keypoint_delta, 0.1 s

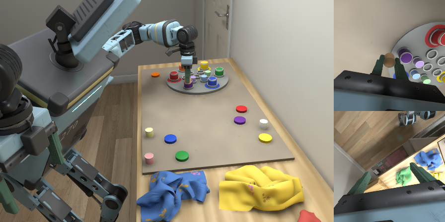R -254 359 366, 0 100 0, 32 0 95, 110. L 64 582 1212, -1 100 -1, 15 1 99, 29. Base. Camera 1484, -3 53 85, 100 6 0

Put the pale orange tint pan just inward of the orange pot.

R500500500500501500500501500 L506498553496500473504500530 B500500500
